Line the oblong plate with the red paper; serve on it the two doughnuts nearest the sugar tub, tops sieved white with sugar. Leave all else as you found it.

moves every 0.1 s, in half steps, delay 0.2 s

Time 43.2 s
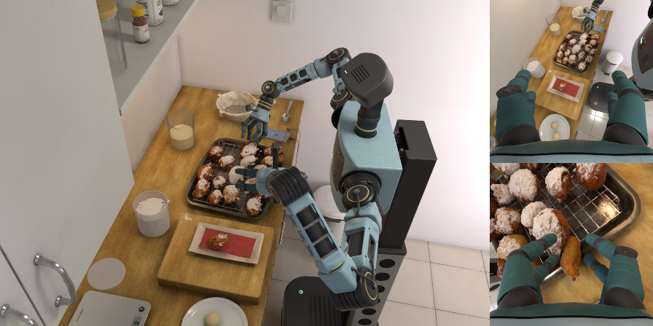C543 R506814627462574445439524575039t519472631i519528631m481528631r481472631e593735649 L511709461482564575598511515112t519566631i519434631m481434631r481566631e562734396

Rt500505500i500494500m500494500r500505500
Rt500502500i500498500m500498500r500501500
Rt500504499i500493499m500493499r500507499
Rt500504500i500495500m500495500r500504500
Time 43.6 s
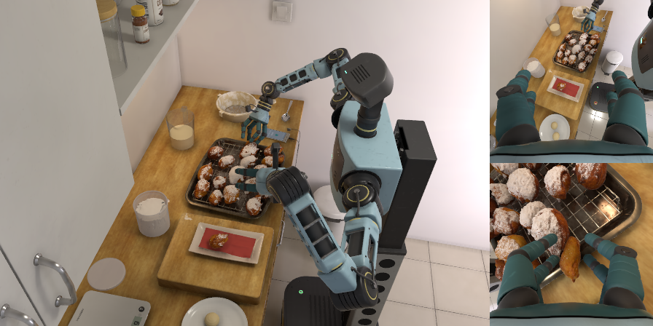C543 R505814627462574445439524575035t519474631i519525631m481526631r481474631e592735649 L511709461482564575598511515112t519566631i519434631m481434631r481566631e562734396

hold
Rt500503501i500496501m500496501r500503501
Rt500504500i500496500m500496500r500504500
Rt500504500i500497500m500496500r500504500
Rt500501500i500499500m500498499r500503500
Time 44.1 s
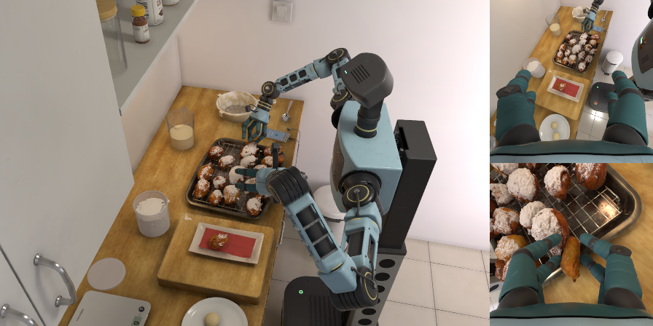C543 R505814627462574445439524575023t518480631i519519631m481520632r481478631e592735649 L511709461482564575598511515112t519566631i519434631m481434631r481566631e562734396

Rt500503499i500494498m500493498r500506498
Rt500501500i500499500m500497500r500504500
R503496500t500502500i500496499m500495499r500505499
R503490500t500503499i500496499m500493498r500507498
R503480500t500500501i500502501m500499500r500503500
R501470498t500499501m500499500
